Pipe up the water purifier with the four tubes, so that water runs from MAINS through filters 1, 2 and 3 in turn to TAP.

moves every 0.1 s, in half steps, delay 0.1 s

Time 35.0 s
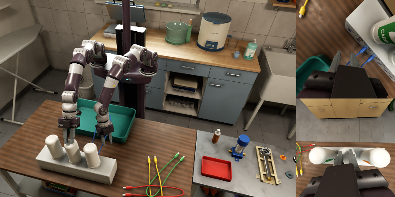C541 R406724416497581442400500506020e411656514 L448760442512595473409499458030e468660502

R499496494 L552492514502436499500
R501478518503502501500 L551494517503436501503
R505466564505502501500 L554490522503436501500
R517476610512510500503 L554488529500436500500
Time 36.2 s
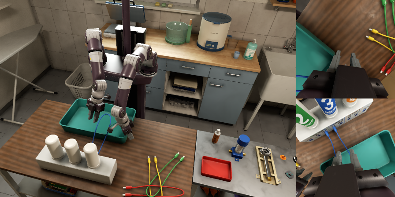C541 R427736469474594478419491557028e428635532 L482757454525596509535500406033e483654498

R556542601491544489500 L545498522498438501500
R546538584494538490500 L539502519500446500500
R532526563499526491500 L528506512500462500500
R519516540501514495500 L516508507500478500500
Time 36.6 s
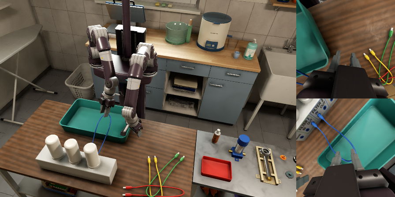C541 R438744488474594480439499579033e436635539 L491757459518597518571500429033e491653497

hold
R500500507502502499500
L498498504499500498500
hold
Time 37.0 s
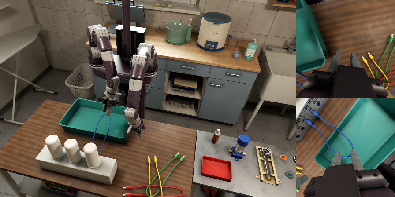C541 R440745491474595483442499582033e437636540 L493758459517597519576499434033e492653496

L499498503500500500500
hold
hold
R498500501
hold
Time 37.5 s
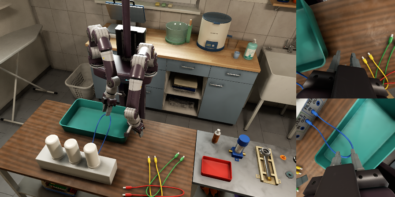C541 R440746491474595483442499582033e437636540 L493758459517597519576500435033e492653496

hold
hold
B500503500
B500512500
B501524500
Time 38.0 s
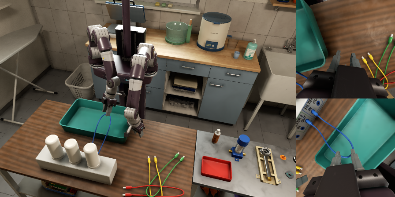C541 R441746491475595483442500582033e439636539 L494758459518597519576499434033e495653495

B501537499
B502547499
B502554500
B502558500
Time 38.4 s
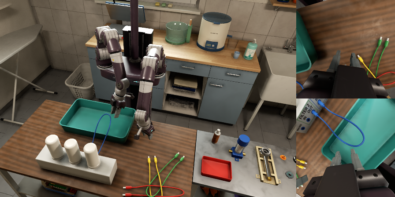C541 R457746486475595483442500582033e452636535 L510758454517597519575499434033e507653491

B501559499
B502558499
B502553500
B501545500
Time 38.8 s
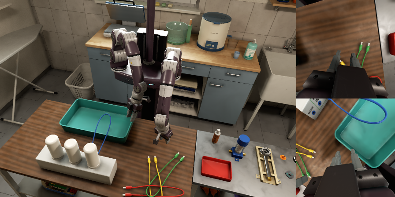C541 R482746479474595483443499582033e476636528 L535758446517597519575500434033e532653484

B501535500
R491498505 B501523500
B500510500
hold
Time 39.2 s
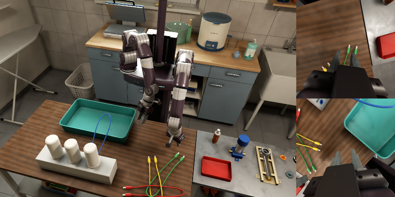C541 R496746474474595483443499582033e492635523 L549758442517597519575500434033e548653479

hold
hold
hold
hold
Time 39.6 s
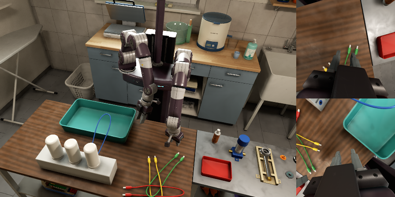C541 R495746475475595483443500582033e492636523 L548758442517597519575499434033e548653479

hold
hold
hold
L500518496
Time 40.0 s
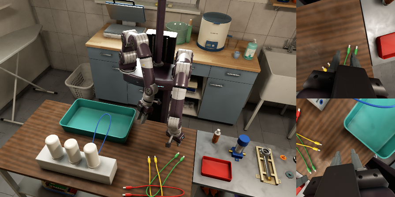C541 R495746475474595483443499582033e492636523 L548758442517597519575500434033e548653479

L504542486
L506560478498498501500
L505570476
L506572483
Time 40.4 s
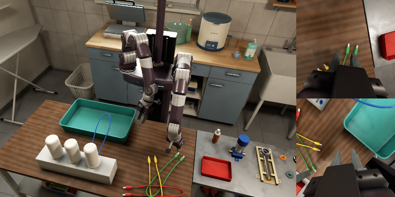C541 R495746475474595483443499582033e492636523 L549769438517597519576500435033e548661476

L507570492
L508562502
L508550509
L505532509
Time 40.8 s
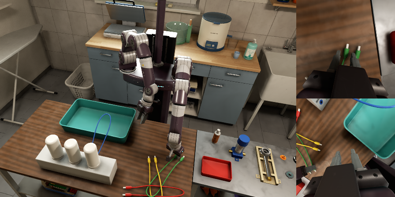C541 R495746475474595483443499582033e492636523 L551783437517597519576500435033e548675472

L503516505498500501467
hold
hold
hold
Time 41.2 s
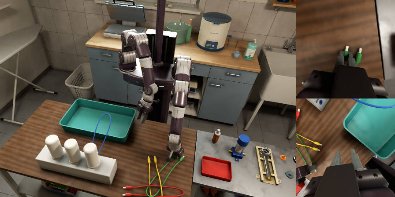C541 R495746475475595483443500582033e492636523 L551786438516597519576500435014e549678472

L504502502
L513498515
L525494532
L536486546
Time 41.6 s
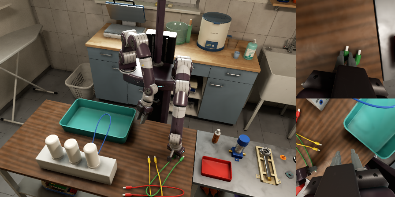C541 R495746474474595483443499582033e492636523 L553786440516597519576500435014e550677472

L542480552
L544480556
L544480556
L543482554
